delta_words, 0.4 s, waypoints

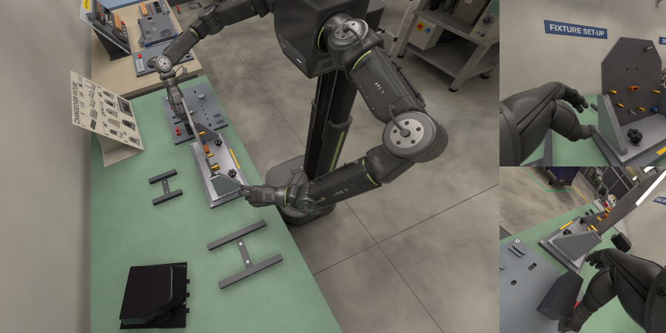R -372 693 812, -2 100 -1, 38 0 -92, 81, tips 12 -18 99, 17 97 100, 3 97 101, -11 98 97, -24 94 81. L -75 666 378, -56 62 55, 83 46 32, 30, tips 12 -18 104, 20 -61 106, 5 -61 106, -8 -34 55, -18 -33 50. Base. Camera 1701, -9 82 57, 99 11 0

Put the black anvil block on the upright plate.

R left 4 down 36 away 1 tipaway 1 tipright 1t501500500i500500500m501500500r500500500l499502499 L right 1 tipaway 0 open 1t500500499r500500499l500500500 B500500500
